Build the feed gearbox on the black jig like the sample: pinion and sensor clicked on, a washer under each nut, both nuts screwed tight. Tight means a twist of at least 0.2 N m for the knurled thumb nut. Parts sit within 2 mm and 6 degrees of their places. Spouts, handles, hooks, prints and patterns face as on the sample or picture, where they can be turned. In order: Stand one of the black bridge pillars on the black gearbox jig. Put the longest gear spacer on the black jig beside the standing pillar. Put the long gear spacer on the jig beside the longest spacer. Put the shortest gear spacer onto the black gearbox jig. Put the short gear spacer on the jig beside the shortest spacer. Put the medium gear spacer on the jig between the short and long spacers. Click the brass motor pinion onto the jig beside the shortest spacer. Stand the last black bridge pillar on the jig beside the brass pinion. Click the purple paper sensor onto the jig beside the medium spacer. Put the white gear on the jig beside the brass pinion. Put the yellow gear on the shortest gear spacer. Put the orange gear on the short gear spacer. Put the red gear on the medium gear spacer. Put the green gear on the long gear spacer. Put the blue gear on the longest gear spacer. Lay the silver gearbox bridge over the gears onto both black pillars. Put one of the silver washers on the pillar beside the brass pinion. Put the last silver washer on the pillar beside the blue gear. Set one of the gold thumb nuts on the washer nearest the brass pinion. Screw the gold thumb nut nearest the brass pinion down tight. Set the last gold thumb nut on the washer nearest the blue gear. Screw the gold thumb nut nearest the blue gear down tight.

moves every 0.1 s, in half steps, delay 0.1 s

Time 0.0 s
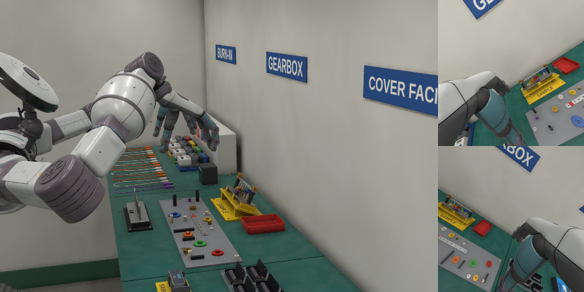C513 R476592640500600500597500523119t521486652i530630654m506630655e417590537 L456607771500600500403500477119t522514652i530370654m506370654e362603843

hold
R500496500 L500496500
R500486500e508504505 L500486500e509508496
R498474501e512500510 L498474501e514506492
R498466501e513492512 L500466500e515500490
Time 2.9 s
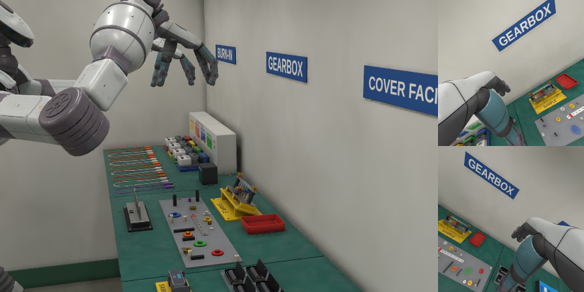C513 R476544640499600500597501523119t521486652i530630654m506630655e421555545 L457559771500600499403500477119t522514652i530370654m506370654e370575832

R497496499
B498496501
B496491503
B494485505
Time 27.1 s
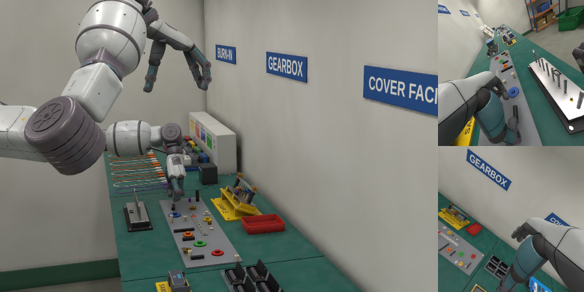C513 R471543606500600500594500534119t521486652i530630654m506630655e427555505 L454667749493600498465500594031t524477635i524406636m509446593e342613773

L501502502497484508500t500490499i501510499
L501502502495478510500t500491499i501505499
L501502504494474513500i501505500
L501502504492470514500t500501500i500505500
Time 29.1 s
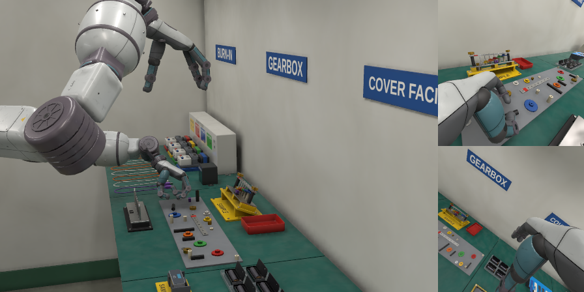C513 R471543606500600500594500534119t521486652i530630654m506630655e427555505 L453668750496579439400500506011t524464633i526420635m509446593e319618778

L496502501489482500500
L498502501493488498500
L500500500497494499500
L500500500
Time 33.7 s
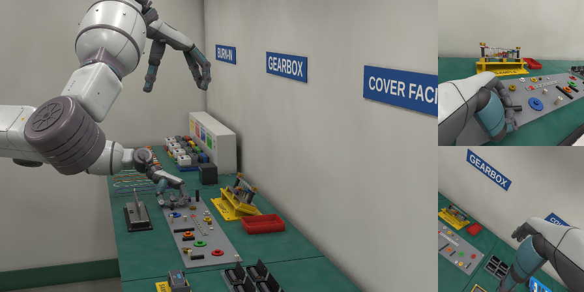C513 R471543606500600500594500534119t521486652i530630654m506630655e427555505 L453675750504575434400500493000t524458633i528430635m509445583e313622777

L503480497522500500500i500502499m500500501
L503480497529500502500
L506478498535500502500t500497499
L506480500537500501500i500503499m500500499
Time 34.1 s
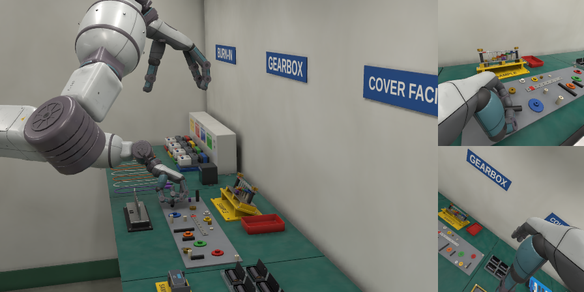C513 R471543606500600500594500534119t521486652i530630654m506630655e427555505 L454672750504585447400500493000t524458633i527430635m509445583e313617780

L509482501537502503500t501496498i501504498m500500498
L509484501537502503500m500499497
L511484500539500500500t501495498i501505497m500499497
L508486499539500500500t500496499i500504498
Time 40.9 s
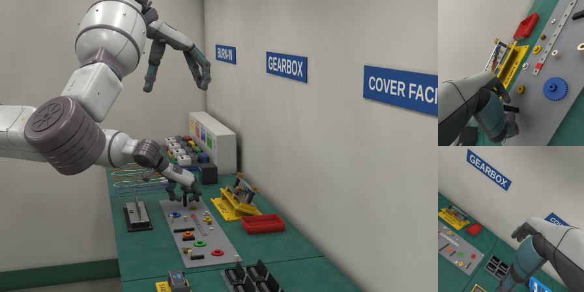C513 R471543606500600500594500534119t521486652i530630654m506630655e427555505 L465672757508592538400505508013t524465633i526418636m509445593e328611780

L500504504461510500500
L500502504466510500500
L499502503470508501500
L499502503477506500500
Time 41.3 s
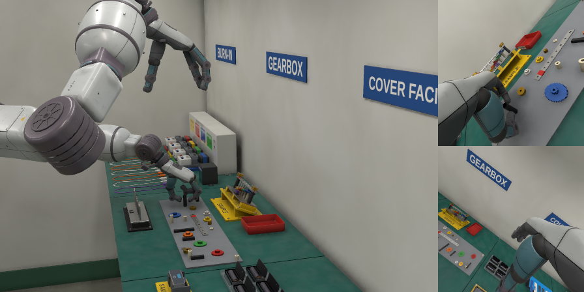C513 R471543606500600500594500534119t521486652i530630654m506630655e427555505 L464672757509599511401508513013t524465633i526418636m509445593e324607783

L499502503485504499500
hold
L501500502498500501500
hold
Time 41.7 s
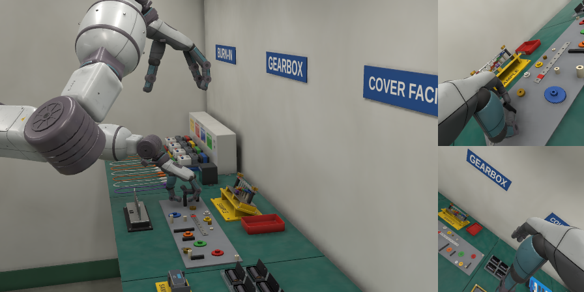C513 R471543606500600500594500534119t521486652i530630654m506630655e427555505 L464673757510600499402510515013t524465633i526418636m509445593e323607783

hold
Lt500499500i500502500
Lt500496500i501505500
Li501505500
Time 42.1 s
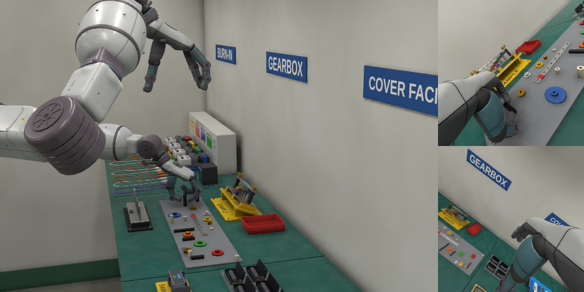C513 R471543606500600500594500534119t521486652i530630654m506630655e427555505 L464672757509600499402509515012t524464634i526419636m509445593e324607783

Li501505500
Lt500498500i500505500
Li500505500
Lt500497500i501505500
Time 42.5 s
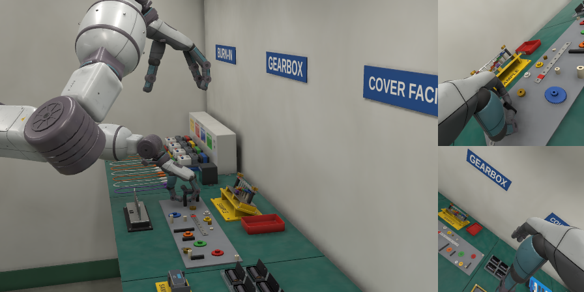C513 R471543606500600500594500534119t521486652i530630654m506630655e427555505 L464672757509600499402509515004t524460634i527426636m509445593e324607783

Lt500496500i501505500
Lt500500499i500501499
Lt500498498i500502498m500500498
Lt501496497i501504497m500501496
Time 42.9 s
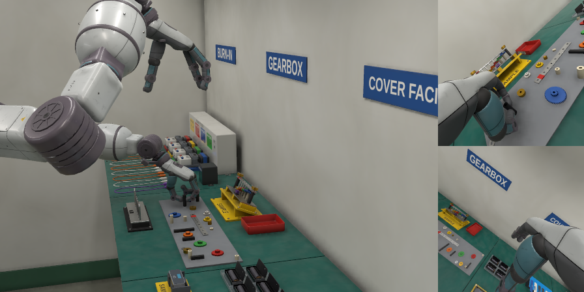C513 R471543606500600500594500534119t521486652i530630654m506630655e427555505 L464672757509600499402509515002t524460634i527429636m509445593e324607783

Lt501495498
Lt501494498i501506498m500500496
Lm500500496
Lm500500496
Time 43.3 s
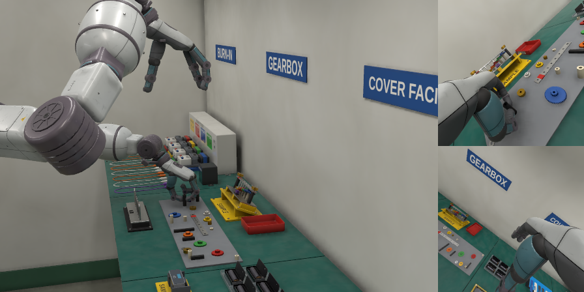C513 R471543606500600500594500534119t521486652i530630654m506630655e427555505 L464672757509600499402509515000t524458633i527430635m509446588e324607783

L500492500m500500496
L499484498m500500496
L495472491e495484508
L487466482500502500500m500500496
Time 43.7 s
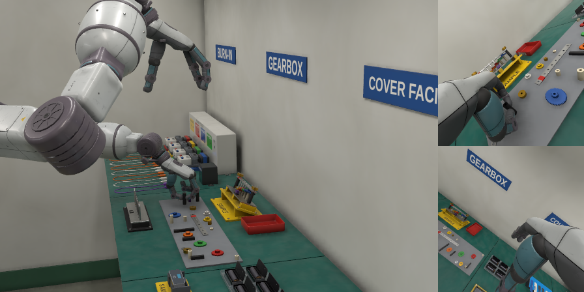C513 R471543606500600500594500534119t521486652i530630654m506630655e427555505 L464670757509600499402509515000t524458633i527430636m509446582e323606783

L476460466500504500500
L466462451498504501500
L457464437500504500500m500498499
L451466427500506500500
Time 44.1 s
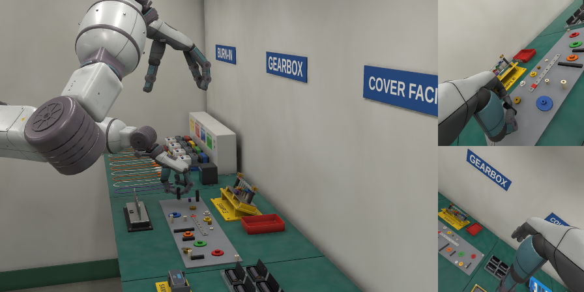C513 R471543606500600500594500534119t521486652i530630654m506630655e427555505 L458662748509600499402509517000t524458633i527430636m509446579e320603786

L446468420498508501500
L442470417499508503500
L442474417499508503500e483490506
L442476417498508501500e485492506
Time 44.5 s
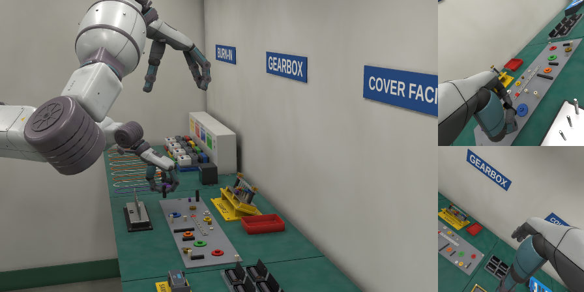C513 R471543606500600500594500534119t521486652i530630654m506630655e427555505 L447655730509600498403509522001t524458633i527430636m509444579e314602787

L442480417498508501500e488498502
L444484416e494504500
L451486427500506500500
L459492439
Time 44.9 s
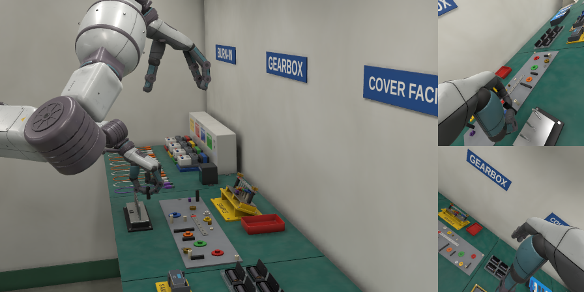C513 R471543606500600500594500534119t521486652i530630654m506630655e427555505 L433651711510600498404510527002t524458633i527430636m509444579e311601788

L471496458
L481498473499502503500
L491502486
L498504494
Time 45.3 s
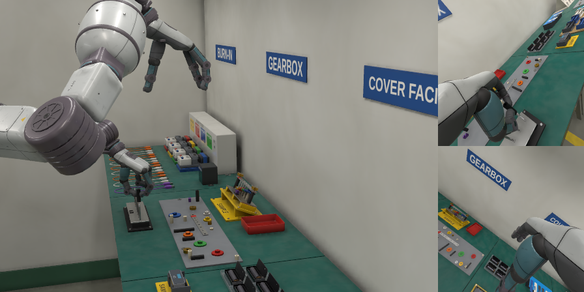C513 R471543606500600500594500534119t521486652i530630654m506630655e427555505 L429650704509600497405509529002t524458633i527430636m509444579e311603787

hold
hold
hold
L501500502
L503502503
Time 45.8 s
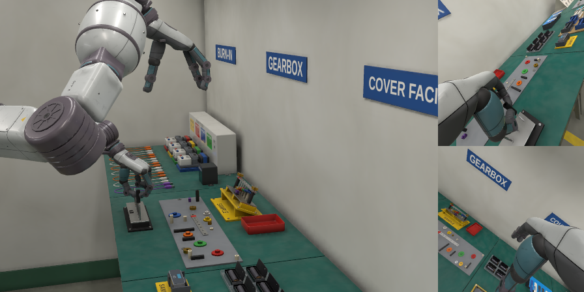C513 R471543606500600500594500534119t521486652i530630654m506630655e427555505 L429650704509600497405509529002t524458633i527430636m509444579e312603787

L503504503
L502504499
L500504500499502498500
L500506500
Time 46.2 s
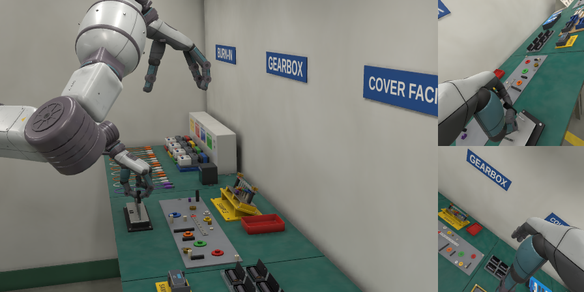C513 R471543606500600500594500534119t521486652i530630654m506630655e427555505 L429651704509600497405509529001t524458633i527430636m509444579e312603787

hold
L500504500
L500506500
L500508500
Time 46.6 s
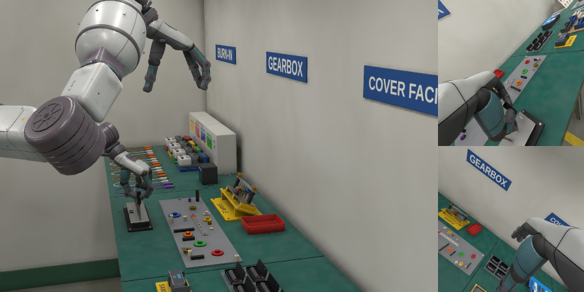C513 R471543606500600500594500534119t521486652i530630654m506630655e427555505 L429652704509600497405510530001t524458633i527430636m509444579e311603787

L500508500
L500508500
L500510500
L500512500
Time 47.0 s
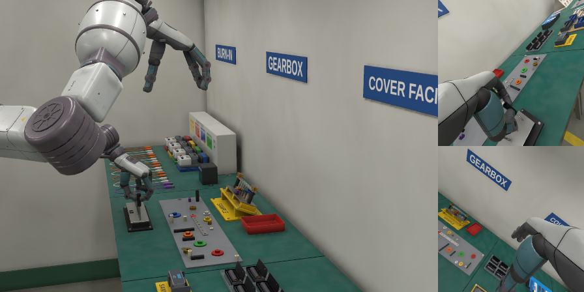C513 R471543606500600500594500534119t521486652i530630654m506630655e427555505 L429654704509600497405510530001t524458633i527430636m509444579e311604787

L500512500
L500512500
L500512500
L500510500
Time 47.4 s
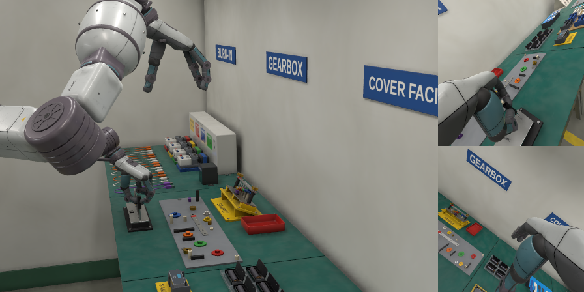C513 R471543606500600500594500534119t521486652i530630654m506630655e427555505 L429657704509600497405510530002t524458633i527430636m509444579e310605786

L500510500
L500512500
L500512500
L500510500
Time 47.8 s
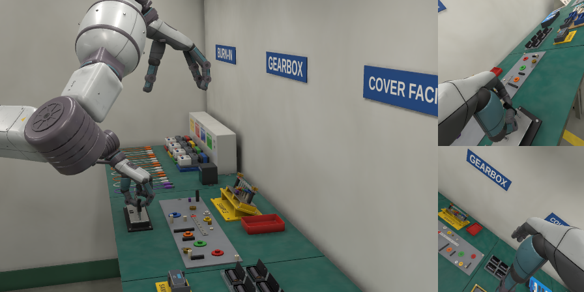C513 R471543606500600500594500534119t521486652i530630654m506630655e427555505 L429659704509600497405510530002t524458633i527430636m509444579e310606786

L500510500
L500512500
L500512500
L500512500
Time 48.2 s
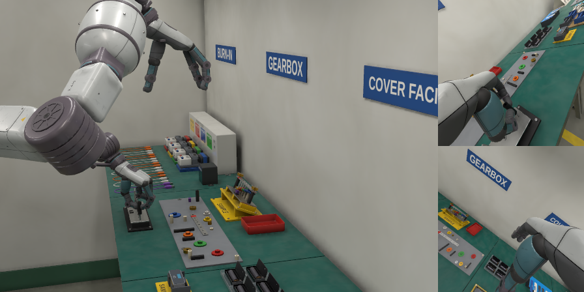C513 R471543606500600500594500534119t521486652i530630654m506630655e427555505 L429661704509600497405510530001t524459633i527430635m509444579e310607786

L500512500
L500512500
L500512500
L500510500
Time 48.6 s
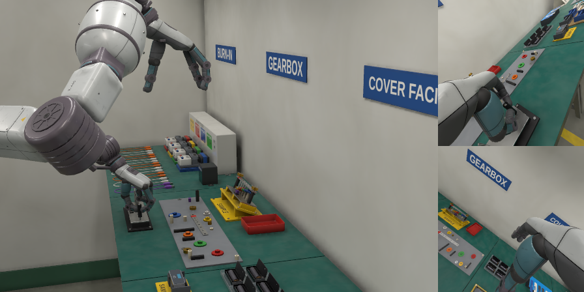C513 R471543606500600500594500534119t521486652i530630654m506630655e427555505 L429664704509600497405510530001t524459633i527430635m509444579e310608785

L500510500
L500510500
L500510500
L500508500
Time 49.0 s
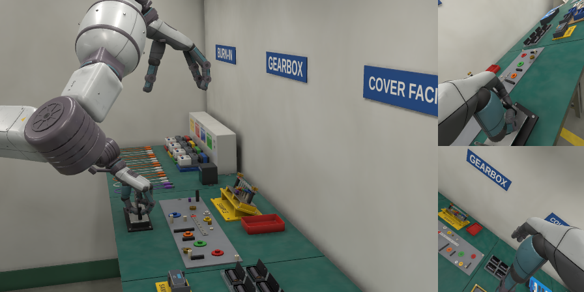C513 R471543606500600500594500534119t521486652i530630654m506630655e427555505 L429666704509600497405510530001t524459633i527430636m509444579e309609785

L500506500
hold
hold
L500502500t501498499i501503498
Lt501500500i500501500
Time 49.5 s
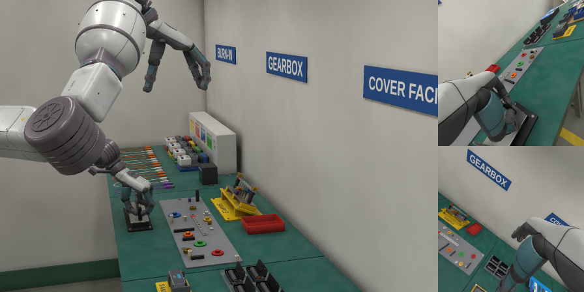C513 R471543606500600500594500534119t521486652i530630654m506630655e427555505 L429667704509599497405510530001t524458633i527430635m509444579e309610785

L500500500t500501500i500499500
L500498500
L500492500t500501500i500499500
L500480500t500501500i500499500
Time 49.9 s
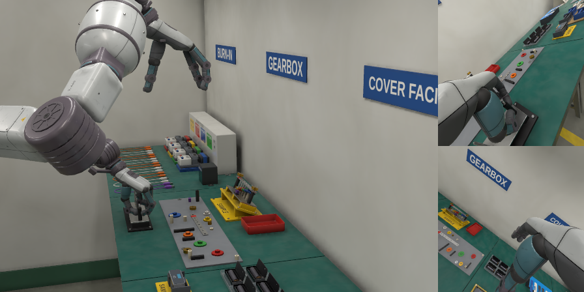C513 R471543606500600500594500534119t521486652i530630654m506630655e427555505 L429667704509600497405510530004t524460633i527428636m509444579e309610785

L500460500t500505500i499495500m500500501e507478508
L500446500t500506500i499492499m500501506
L507444502t500503500m500500507
L515454505499504503500i500497500m500500507
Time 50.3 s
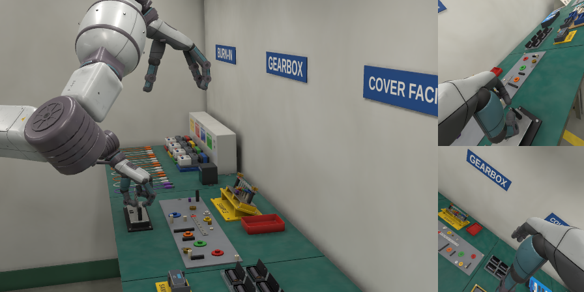C513 R471543606500600500594500534119t521486652i530630654m506630655e427555505 L429658704510599497405510529012t524465633i526422635m509445582e310606786

L536480510499508503500t500498500m500500507
L559508514501512502500t500498500m500501506
L573532517501516502500m500501505
L580540519501518502500
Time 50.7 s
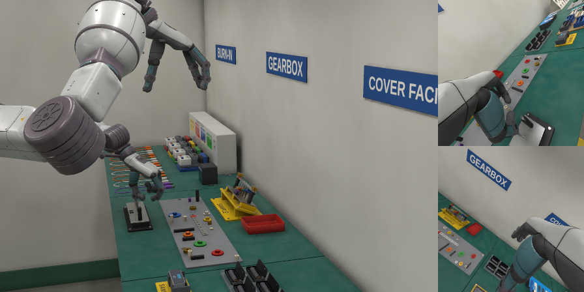C513 R471543606500600500594500534119t521486652i530630654m506630655e427555505 L438655706508600496407509536011t524464633i527421635m509445591e316605786

L573538517501516502500e556508483
L561528515500514500500e546504485
L543516511501508497500e532502488
L528508506501504497500
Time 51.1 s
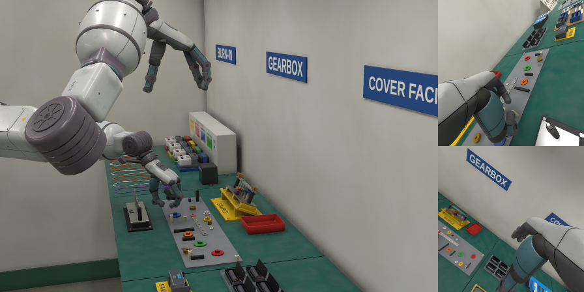C513 R471543606500600500594500534119t521486652i530630654m506630655e427555505 L453663710506600496412507546010t524463633i527421635m509445593e328607782

hold
L503500501
L500500500500500500500
L500500500
hold
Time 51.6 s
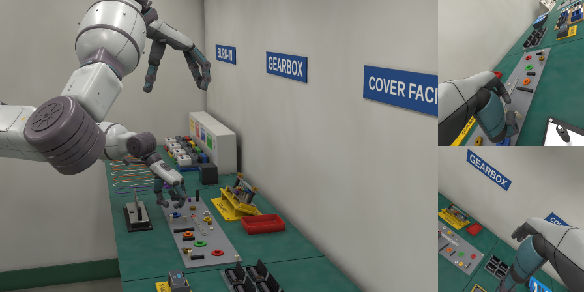C513 R471543606500600500594500534119t521486652i530630654m506630655e427555505 L456663711507600496412508547010t524463633i527421635m509445593e331607781

L500502500
L500514500
L500528500
L500544500
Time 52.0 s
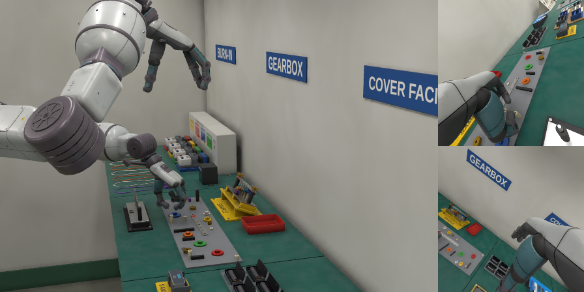C513 R471543606500600500594500534119t521486652i530630654m506630655e427555505 L456665711506600496412508547010t524463633i527421635m509445593e331607781

L500550500
L498542501499502498500
L501526502
L500514500
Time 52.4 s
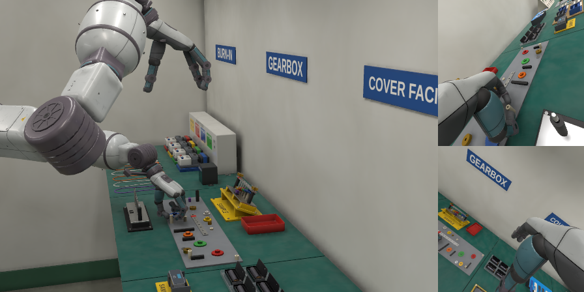C513 R471543606500600500594500534119t521486652i530630654m506630655e427555505 L456674711507600496413508548010t524463633i527421635m509445593e330611779

hold
L500500500
hold
Li500502500
Lt500496500i500505500
Li500505500
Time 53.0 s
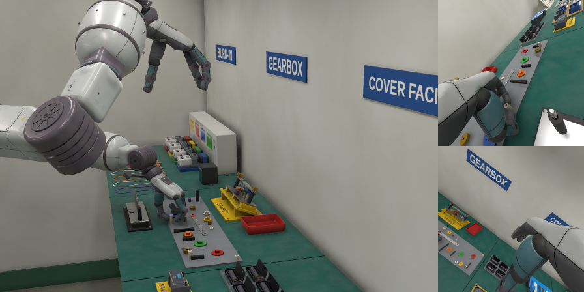C513 R471543606500600500594500534119t521486652i530630654m506630655e427555505 L455675711507600496413508548010t524463633i527421635m509445593e330612779

Lt500496500i501505500
Lt500497500i501505500
Lt500497500i501505500
Lt500497500i500505500
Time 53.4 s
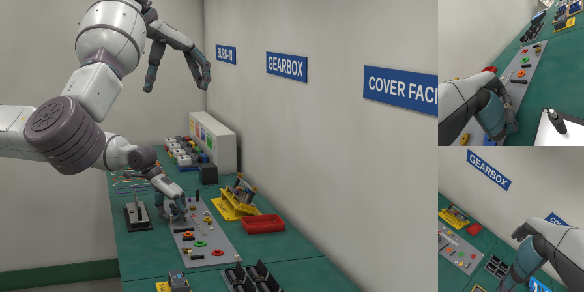C513 R471543606500600500594500534119t521486652i530630654m506630655e427555505 L455675711507600496413508548002t524459633i527428635m509445593e330612779

Lt500500499i500501499
Lt500498498i500502498m500500497
Lt501496497i501504497m500501496
hold
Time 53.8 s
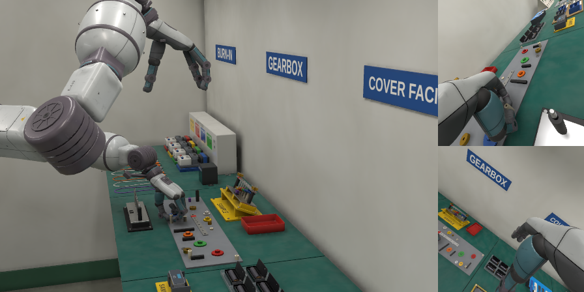C513 R471543606500600500594500534119t521486652i530630654m506630655e427555505 L455675711507600496413508548001t524459633i527430635m509445592e330612779

Lt501495498i501505498m500500496
L500498500t501495499m500500496
L500492500m500500496
L500482500m500500496
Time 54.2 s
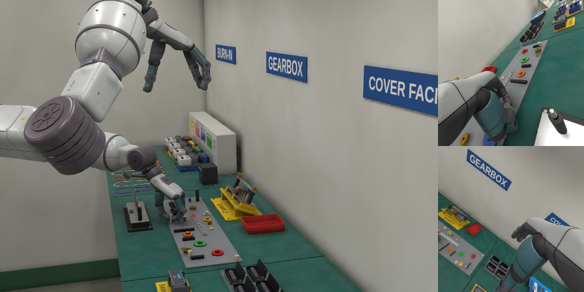C513 R471543606500600500594500534119t521486652i530630654m506630655e427555505 L455675711507600496413508548000t524458632i528430635m509446587e330612779

L494470500
L484458502m500500496
L465452503
L447448501500502500500m500499497
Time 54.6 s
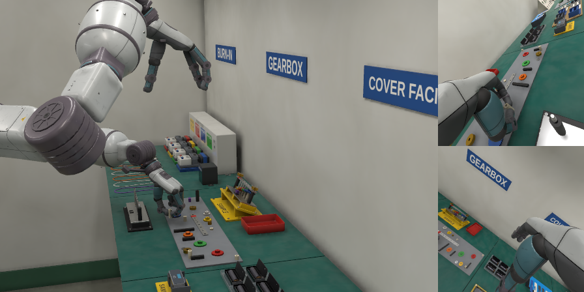C513 R471543606500600500594500534119t521486652i530630654m506630655e427555505 L454669711507600496413509548000t524457633i527430635m509446582e329610780

L428450502e448460533
L417452502501504502500
L420462503
L430470503
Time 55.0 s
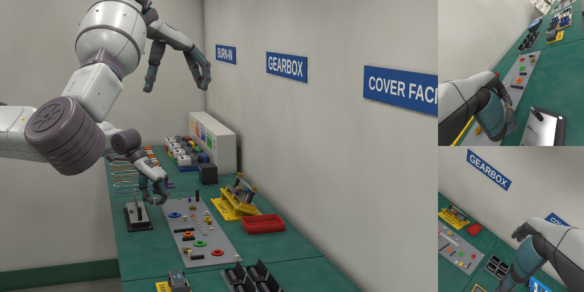C513 R471543606500600500594500534119t521486652i530630654m506630655e427555505 L440658711508600497414508550000t524457633i527430635m509445579e317602787

L447484501498502501500
L464496501
L483502500
L496504501
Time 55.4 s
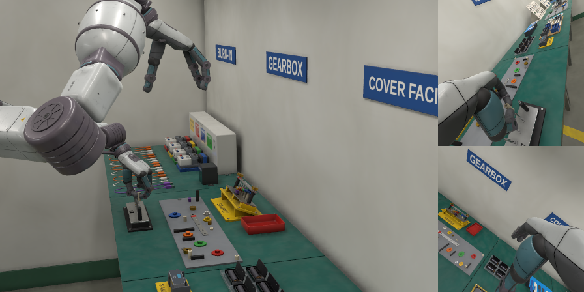C513 R471543606500600500594500534119t521486652i530630654m506630655e427555505 L428654712508600496414509551000t524457633i527430635m509445579e307597790

hold
hold
hold
hold
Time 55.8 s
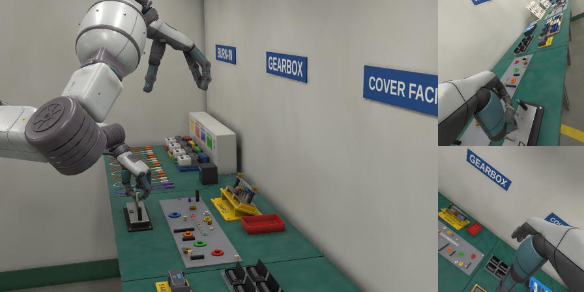C513 R471543606500600500594500534119t521486652i530630654m506630655e427555505 L427655712507600496414508551000t524457633i527430635m509445579e307597790

L502502499501500502500
L502504499
L502506499
L500506500
L500504500
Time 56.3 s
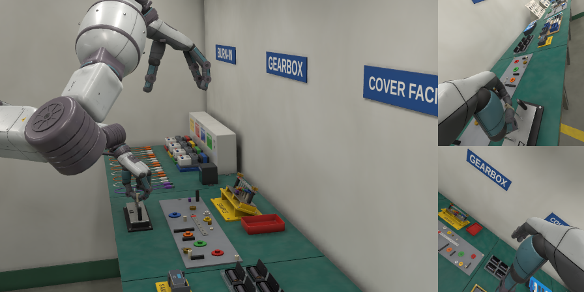C513 R471543606500600500594500534119t521486652i530630654m506630655e427555505 L427655712506600496414507551000t524457633i527430635m509445579e307597790

L500504500
L500504500
L500506500
L500506500
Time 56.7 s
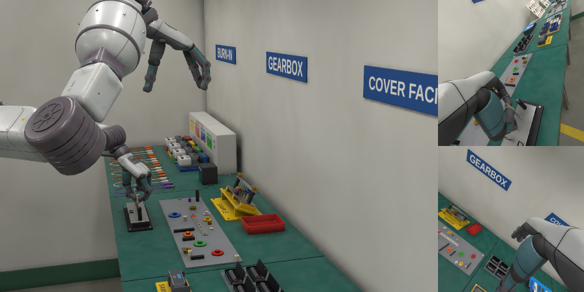C513 R471543606500600500594500534119t521486652i530630654m506630655e427555505 L427656712506600496414508551000t524457633i527430635m509445579e307598790

L500508500
L500508500
L500510500
L500512500
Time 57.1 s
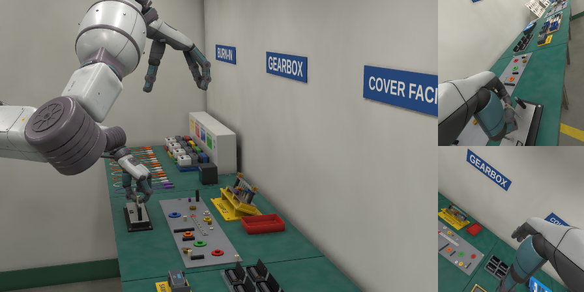C513 R471543606500600500594500534119t521486652i530630654m506630655e427555505 L427658712506600496414508551000t524457633i527430635m509445579e307598790

L500512500
L500510500
L500510500
L500512500
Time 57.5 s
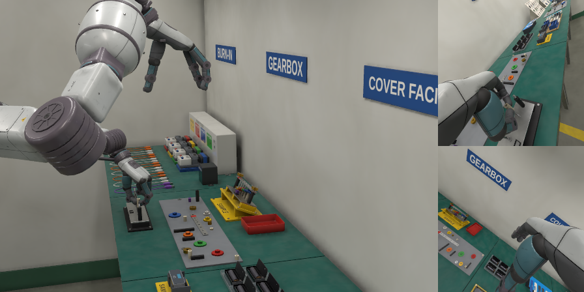C513 R471543606500600500594500534119t521486652i530630654m506630655e427555505 L427660712506600496414507551000t524457633i527430635m509445579e307599789

L500512500
L500510500
L500510500
L500512500
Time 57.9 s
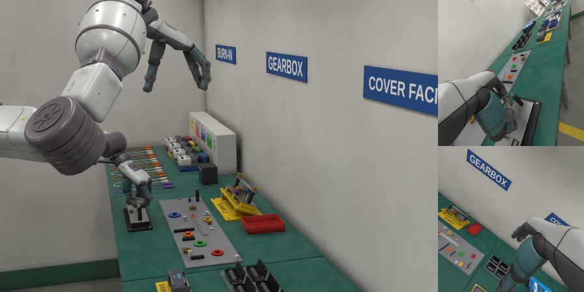C513 R471543606500600500594500534119t521486652i530630654m506630655e427555505 L427663712506600496414508551000t524457633i527430635m509445579e307600789

L500512500
L500512500
L500512500
L500512500
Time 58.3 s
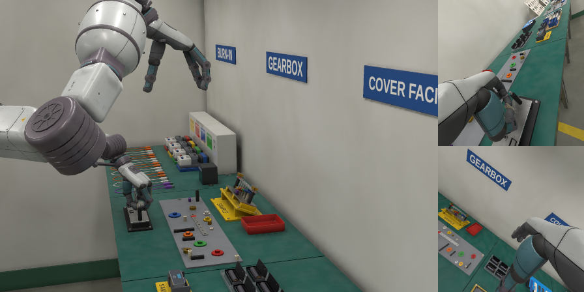C513 R471543606500600500594500534119t521486652i530630654m506630655e427555505 L427665712506600496414508551000t524457633i527430635m509445579e307601788

L500510500
L500510500
L500510500
L500510500
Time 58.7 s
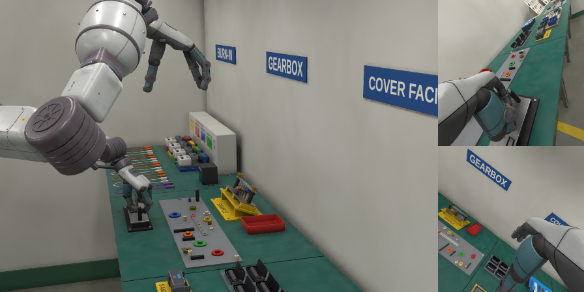C513 R471543606500600500594500534119t521486652i530630654m506630655e427555505 L427668712506600496414507551000t524457633i527430635m509445579e307602788

hold
L499504498
hold
hold
